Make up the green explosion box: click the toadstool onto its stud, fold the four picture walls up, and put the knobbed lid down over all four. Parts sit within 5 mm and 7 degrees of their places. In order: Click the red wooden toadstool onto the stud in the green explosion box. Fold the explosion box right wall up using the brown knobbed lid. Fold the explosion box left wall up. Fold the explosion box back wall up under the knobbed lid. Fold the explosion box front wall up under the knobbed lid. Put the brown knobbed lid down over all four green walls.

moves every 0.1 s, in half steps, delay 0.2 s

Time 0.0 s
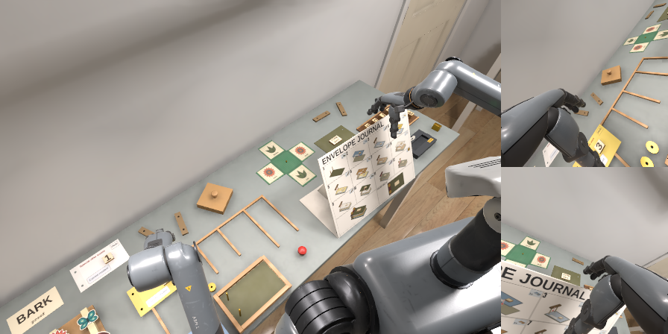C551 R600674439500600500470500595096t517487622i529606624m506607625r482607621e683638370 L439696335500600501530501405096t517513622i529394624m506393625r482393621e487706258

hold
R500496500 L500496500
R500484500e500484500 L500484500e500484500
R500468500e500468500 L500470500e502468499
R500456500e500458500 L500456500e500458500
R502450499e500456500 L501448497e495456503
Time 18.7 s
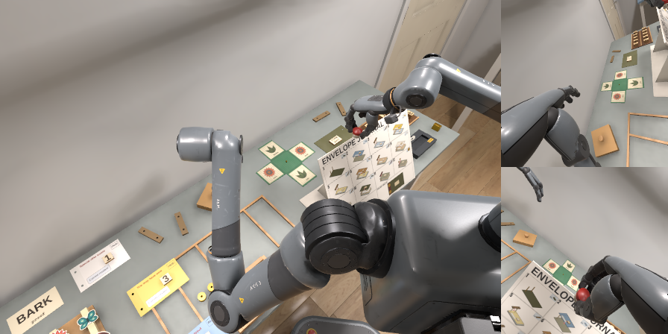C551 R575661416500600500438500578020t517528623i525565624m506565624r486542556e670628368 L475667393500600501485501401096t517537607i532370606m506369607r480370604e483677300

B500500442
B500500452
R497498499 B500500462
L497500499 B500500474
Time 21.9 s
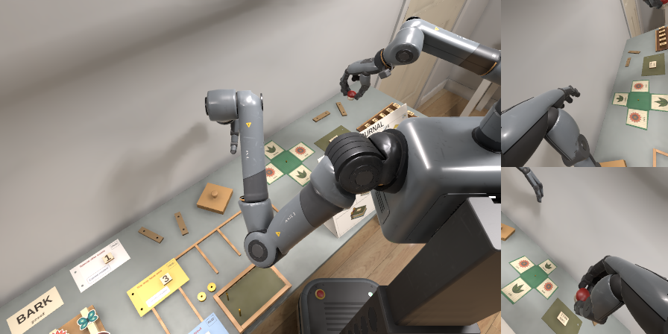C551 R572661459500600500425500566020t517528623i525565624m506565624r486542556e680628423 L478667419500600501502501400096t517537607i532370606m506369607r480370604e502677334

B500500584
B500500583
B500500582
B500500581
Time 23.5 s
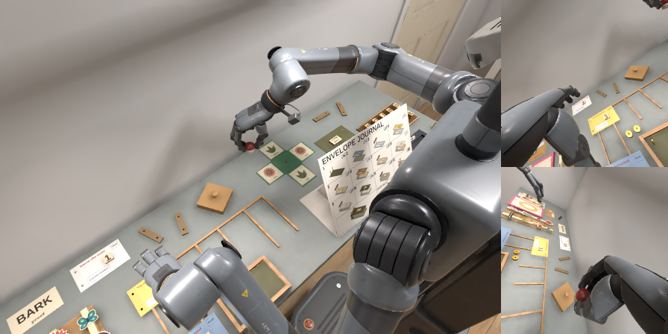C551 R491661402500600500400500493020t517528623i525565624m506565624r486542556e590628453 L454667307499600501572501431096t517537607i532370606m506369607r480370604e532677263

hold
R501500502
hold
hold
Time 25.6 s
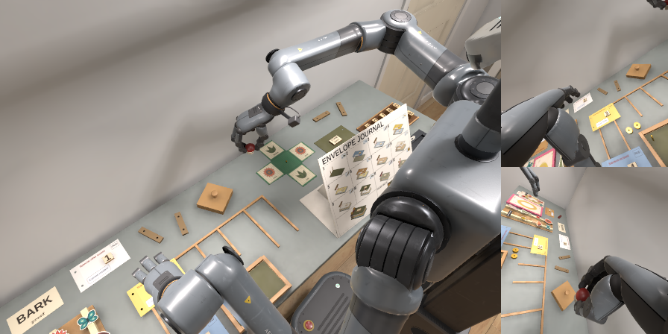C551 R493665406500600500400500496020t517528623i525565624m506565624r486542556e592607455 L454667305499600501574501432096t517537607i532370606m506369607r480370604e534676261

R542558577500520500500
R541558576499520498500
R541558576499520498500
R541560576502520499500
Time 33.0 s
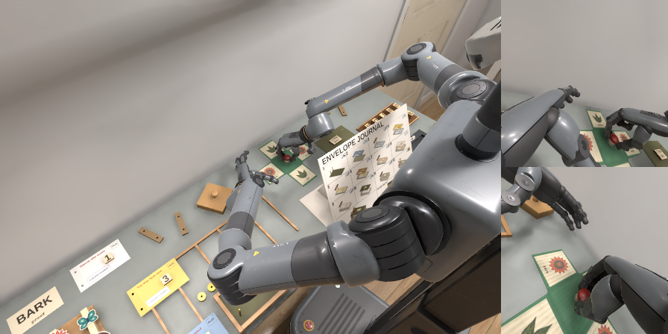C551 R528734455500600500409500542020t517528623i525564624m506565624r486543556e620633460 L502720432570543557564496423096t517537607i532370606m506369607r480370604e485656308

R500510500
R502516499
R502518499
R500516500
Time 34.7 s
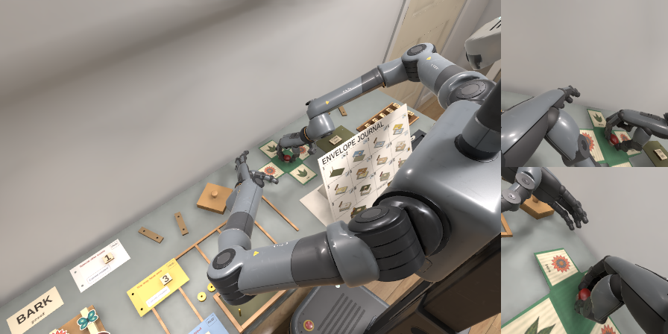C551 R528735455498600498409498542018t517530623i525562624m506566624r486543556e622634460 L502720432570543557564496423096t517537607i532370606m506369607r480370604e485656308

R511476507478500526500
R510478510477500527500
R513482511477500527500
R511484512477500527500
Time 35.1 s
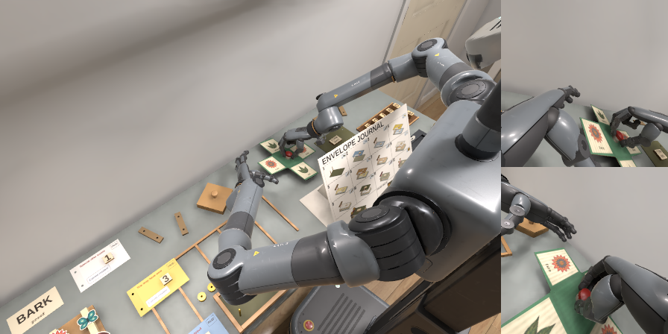C551 R530729456481597484410489543018t517530623i525563624m506566624r486543556e628630460 L502720432570543557564496423096t517537607i532370606m506369607r480370604e485656308

R513488511477500527500
R513490511477500527500
R516492512477500527500
R513492511477500525500
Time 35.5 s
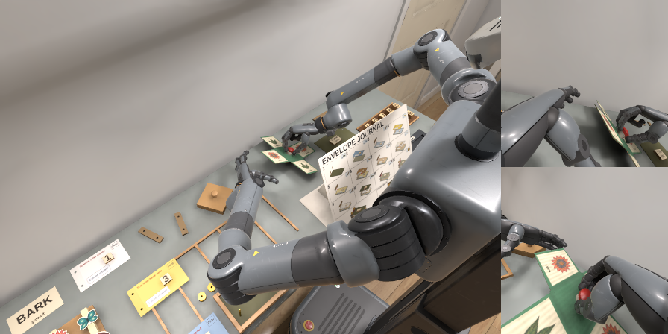C551 R531725458462587468414479546018t517530623i525563624m506566624r486543556e628624461 L502720432570543557564496423096t517537607i532370606m506369607r480370604e485656308

R510494510481500523500
R508496507487500517500
R505498504492500509500
R502498499496500505500
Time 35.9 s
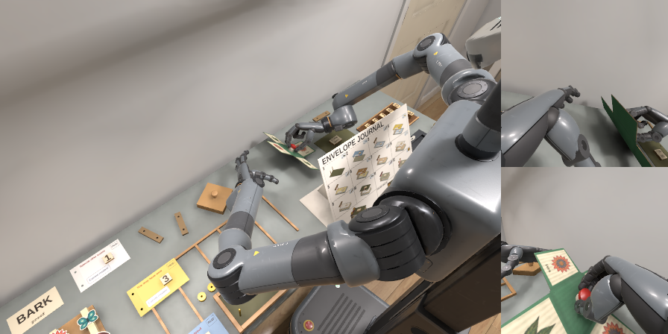C551 R534723460447572455418471550018t517530623i525563624m506566624r486543556e629628461 L502720432570543557564496423096t517537607i532370606m506369607r480370604e485656308

hold
R500500500
hold
R500500500
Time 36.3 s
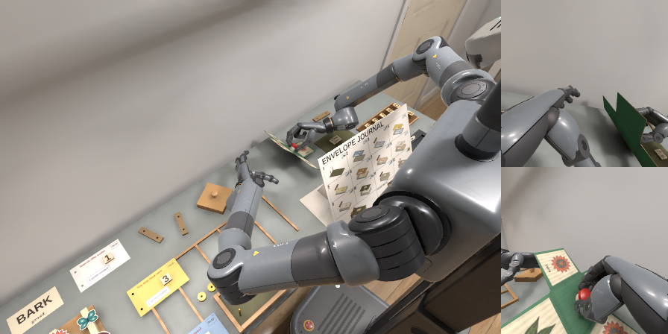C551 R535723461443567452420469551018t517530623i525563624m506566624r486543556e629629460 L502720432570543557564496423096t517537607i532370606m506369607r480370604e485656308

hold
L501500502
L509504508
L524508521
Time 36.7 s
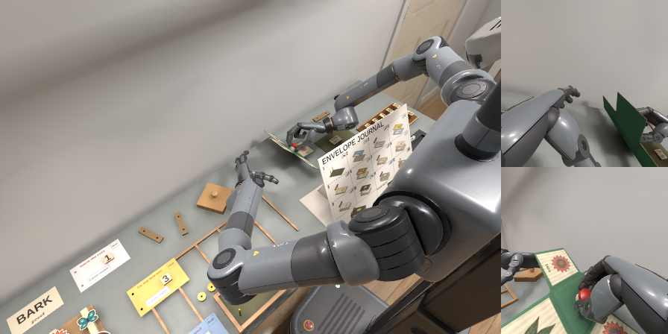C551 R535723461443567452420469551018t517530623i525563624m506566624r486543556e629629460 L502720432570543557564496423096t517537607i532370606m506369607r480370604e485656308

L544514540
R500500500498500501500 L561520555
L566520559
L565516557
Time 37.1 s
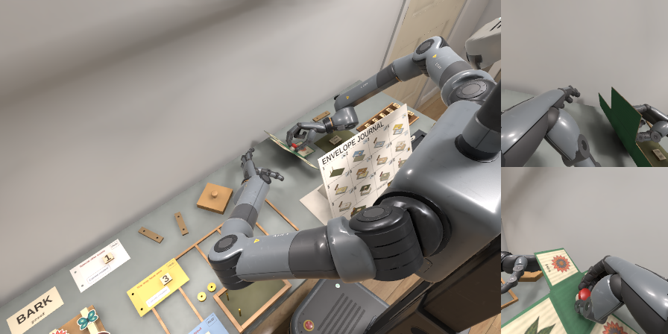C551 R534723461443567452420469551018t517530623i525563624m506566624r486543556e629629460 L509722438571542557564496423096t517537607i532370606m506369607r480370604e485655315

L557508550
R500502500 L549502541
R499508498 L539504531
R498516497 L526510522
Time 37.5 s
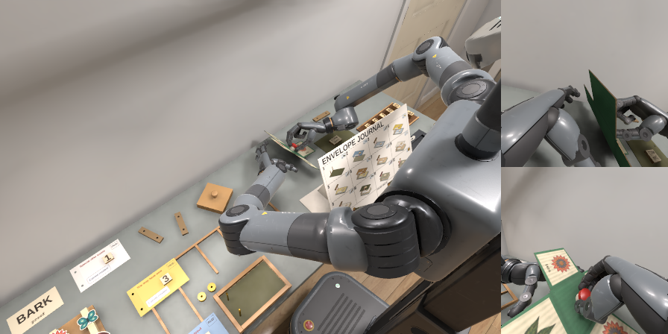C551 R535723461443567452420469551018t517530623i525563624m506566624r486543556e629629460 L523725450571542557564496423096t517537607i532370606m506369607r480370604e488653332

R498520497 L517512513
R499522498502500499500 L508512507
R495516496504500495500 L504508502
R494510494507500492500 L500504500
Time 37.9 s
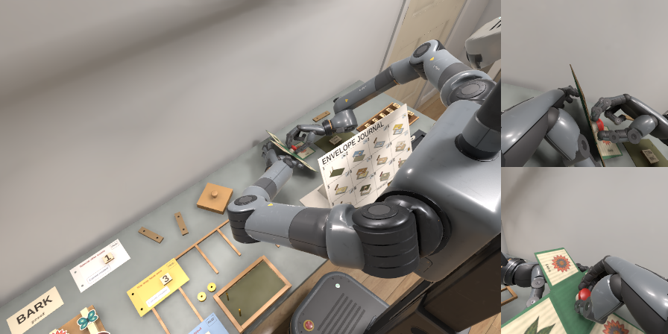C551 R534726460443567452420469551018t517530623i525562624m506566624r486543556e628632460 L528727454570543557564496423096t517537607i532370606m506369607r480370604e492654339

R491504492514500485500t502528489i500491498m500482492
R488504491519500477500 L499500498
R486504487522500474500 L496498498
R487506485522500471500 L495498496t501501499i500501500
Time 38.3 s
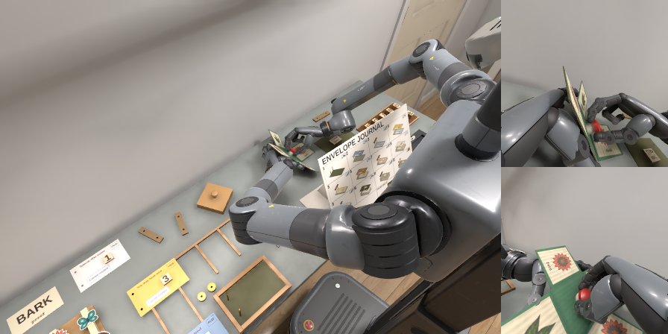C551 R533728460449575458418472549018t517530623i525562624m506566624r486543556e627632460 L528728455570543557564496423096t516537607i532370606m506369607r480370604e493655339

R487510485524500470500 L495498496t502501499
R486512487525498472500 L497500495
R486516487525498472500 L497498495
R489518488522500471500 L496498493
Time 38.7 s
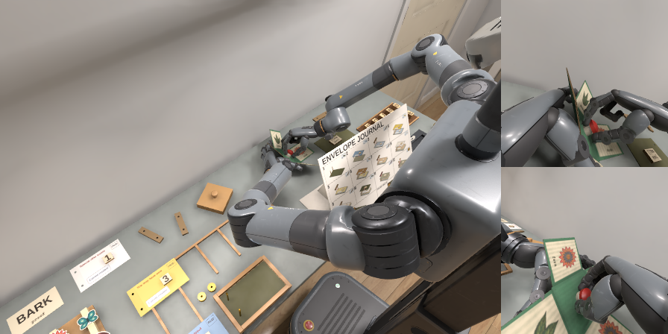C551 R531730458466590472413481545017t517530623i525562624m506566624r486543556e627628461 L527728453570543557564496423096t516537606i532371606m506369607r480370604e493656338

R492518491522500471500 L494498494t502501500
R492520493522500474500 L493500492
R490518494521500476500 L492500491
R493516495519500480500 L492500493
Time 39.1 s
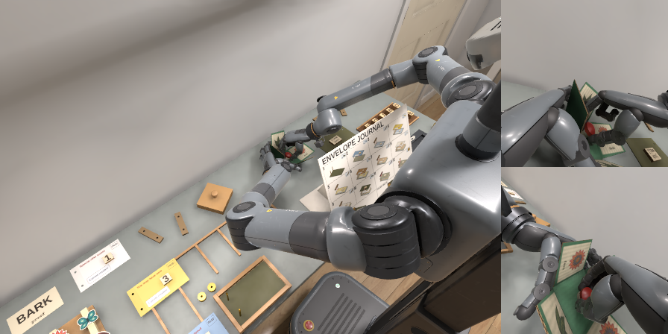C551 R529733456487598488410493542015t517532622i525562624m506565624r486543556e630635459 L525728452570543557564496423096t517537606i532370606m506369607r480370604e492656336

R495514499514500488500 L489500502
R497510499508500493500 L485500506t501501498
L482498508i500500501
L475498505t501501498
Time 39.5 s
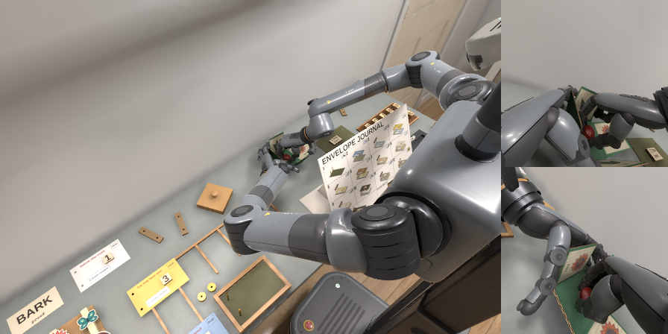C551 R528735455499600499409500542015t517532622i525562624m506565624r486543556e625639458 L523728451571543557564496423096t517536607i532370606m506369607r480370604e491656334

R502506499 L467498491
Rt502524491i500491497m500481491 L462498474
L457494458
L454488448t499501499i500500499
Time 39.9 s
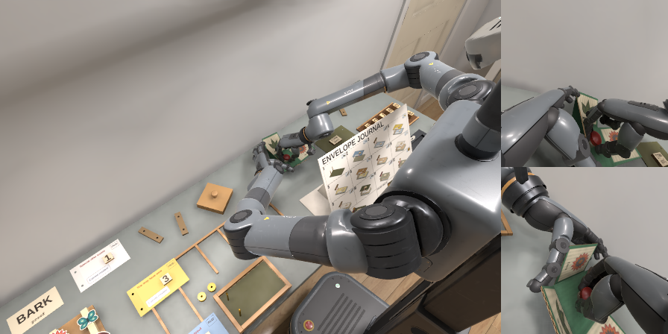C551 R528736455500600500409500542015t517532622i525562624m506566624r486543556e624639458 L517727450570543557564496423096t518536607i532370607m506369607r480370604e491658332

R500500500 L449482439
L451476438
L460478451
L476486470
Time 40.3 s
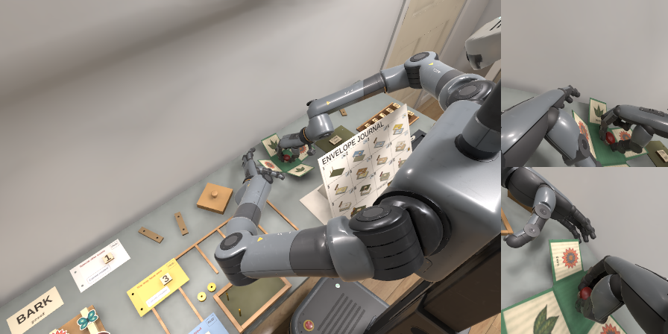C551 R528736455500600500409500542015t517532622i525562624m506565624r486543556e624639458 L507725439570543557564496423096t518536607i532371606m506369607r480370604e487658318

L489494485
R501500502
hold
hold
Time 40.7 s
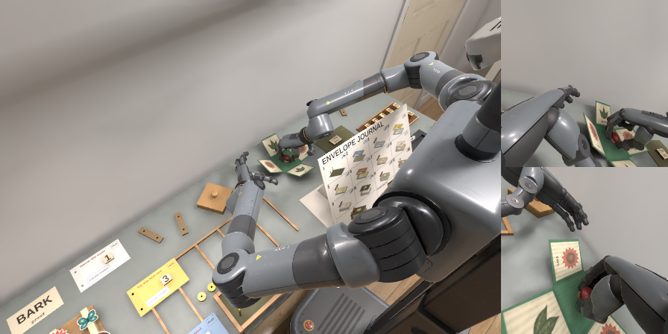C551 R528736455500600500409500542015t516532622i525562624m506565624r486543556e624639458 L502722433570543557564496423096t517537606i532370606m506369607r480370604e487659308

Rt502519494i500493498m500485494
Rt501506498i500498499m500495498
Rt500499500i500501500m500501500
Rt500499500i500501500
Rt500498500i500502500m500502500
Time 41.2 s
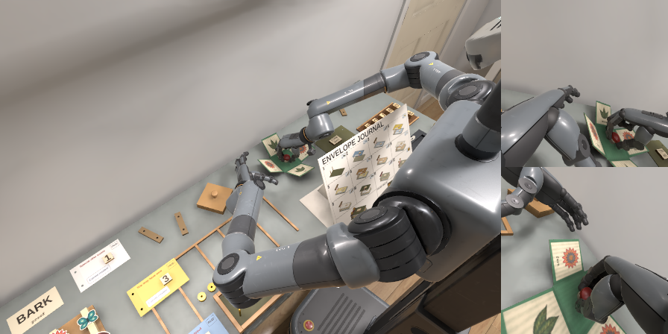C551 R528735455500600500409500542016t517531622i525562624m506566624r486543556e624639458 L502722433570543557564496423096t517537606i532370606m506369607r480370604e487660308

Rt500498500i500502500m500502500
Rt500494500i501507500m500505500r500499502
Rt500488501i501512501m500511500r500499505
Rt500489501i501512501r500499505
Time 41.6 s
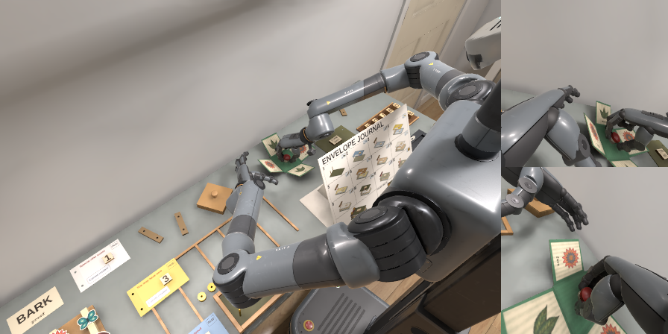C551 R528736455500600500409500542022t517528622i525565624m506569625r486543556e624639458 L502722433570543557564496423096t517537606i532370606m506369607r480370604e487660308

Rt500492501m500505500r500499505
Rr500499505
Rr500499504
Rr500499503
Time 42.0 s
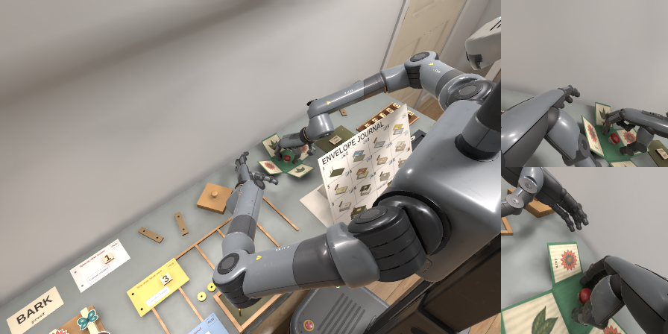C551 R528736455500600500409500542044t516517624i526577625m506578625r487542562e624639458 L502722433570543557564496423096t517537606i532370606m506369607r480370604e487660308

hold
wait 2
R500494500 L496492493
R500484500 L491482484
R499470498 L481468472
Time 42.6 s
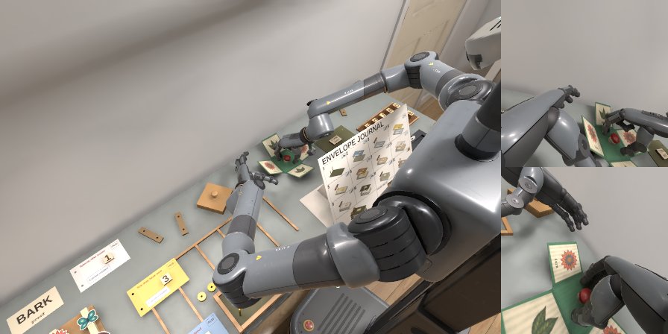C551 R528736455500600500409500542046t516516624i526578625m506578625r487540566e624639458 L502722433570543557564496423096t517537606i532370606m506369607r480370604e487660308

R496456498 L472458459
R495440499 L458464448
R489428497 L445476441
R485424497 L434488437500502500500
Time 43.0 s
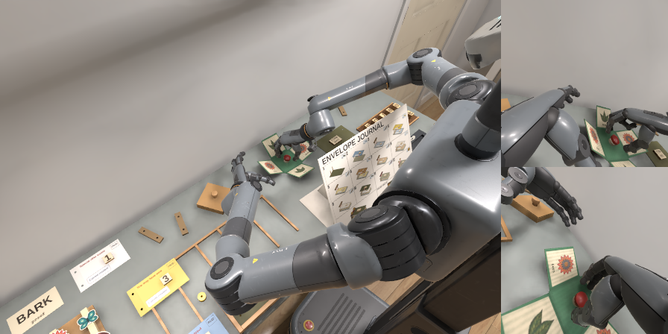C551 R528730455500600500409500542046t516516624i526578625m506578625r487540566e626636459 L498716427570543557564496423096t517537606i532370606m506369607r480370604e484654302

R483426498 L425494434502504499500
R487446498 L423500434502504499500e524518465
R493468500 L424500435500504500500
R497486499 L422500436
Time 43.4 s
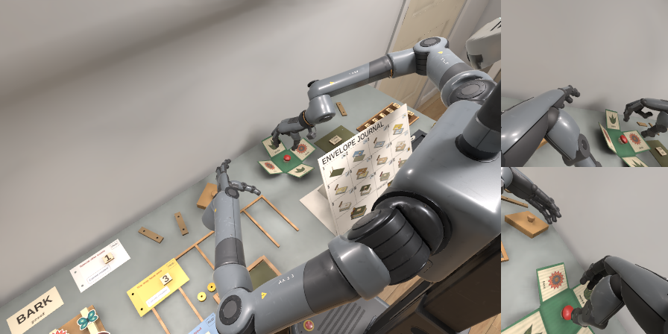C551 R525714455499600500409499542046t516516624i526578625m506578625r487540566e627628461 L484712413571543556563497423096t517537606i532370606m506369607r480370604e491660288

L423500434499504498500
L425500434
L424500435500502500500
L423500434500504500500e490492510
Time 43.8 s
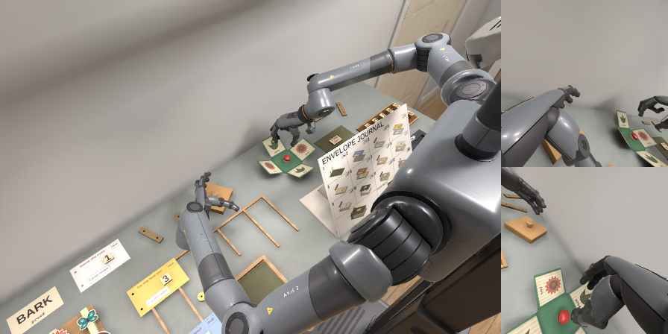C551 R524709455500600500409500542046t516516624i526578625m506578625r487540566e627626461 L467713399572543554561496421096t517537606i532370606m506369607r480370604e493661284

L425500437e483488519
L427500441500502500500e482488524
L434500446500502500500
L453500458
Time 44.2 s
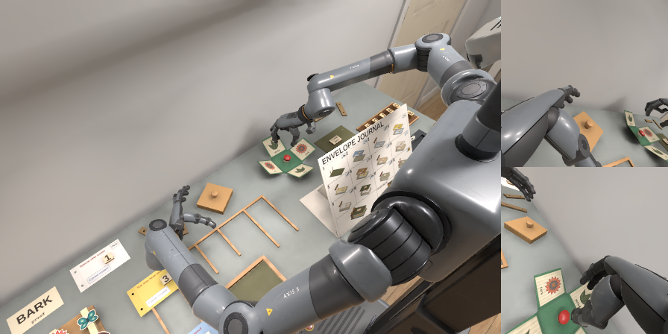C551 R524709454500600500409500542046t516516624i526578625m506578625r487540566e627626461 L450713385574543553559497420096t517537606i532370606m506369607r480370604e491660285

L472500475500502500500
L487500489
L496500498
hold
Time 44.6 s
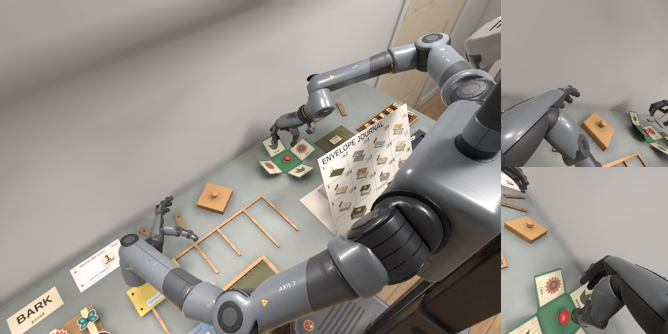C551 R524709454500600500409500542046t516516624i526578625m506578625r487540566e627626461 L440713375574542552558497419096t517537606i532370606m506369607r480370604e488658291

hold
hold
R497498495496502500500
R491496484490506503500
R484496472482510506500e489496502
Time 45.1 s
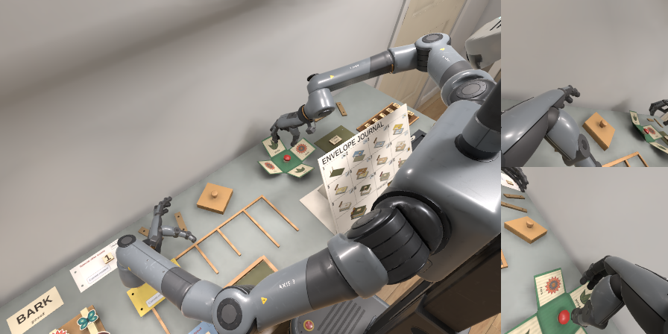C551 R524709454500600500409500542046t516516624i526578625m506578625r487540566e627626461 L439713375574543552558497419096t517537606i532370606m506369607r480370604e488658292

R480494461474512508500e487498501
R474488450468516509500e484502500
R470486439460520511500e484504500
R464480433453526511500e479504500
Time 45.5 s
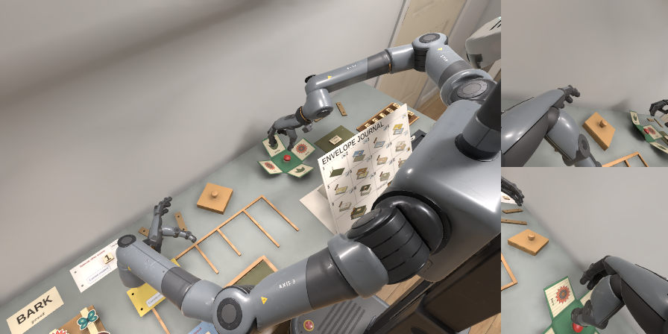C551 R520708447494599485413503549046t516516624i526578625m506578625r487540566e625626461 L439713375574543552558497419096t517537606i532370606m506369607r480370604e488658292

R459474429446530510500e477504500
R453468423439534510500e474506499
R450460421433538508500e469500499
R447452420427540505500e467500498
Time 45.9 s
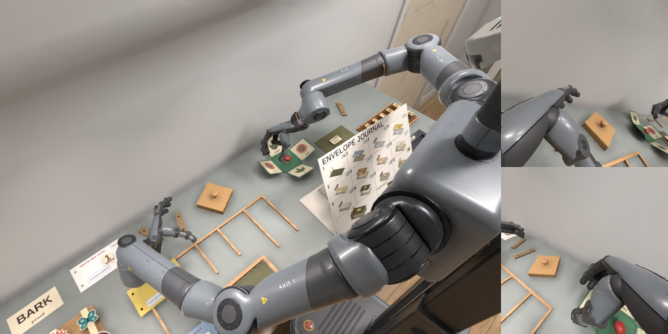C551 R511703431480586452424517563046t516516624i526578625m506578625r487540566e620627461 L439713375574543552558497419096t517537606i532370606m506369607r480370604e488658291

R446446423420544502500e466502497
R445440428414548499500e465504495
R442438434409550495500e462502494
R440438444405552488500e458504492
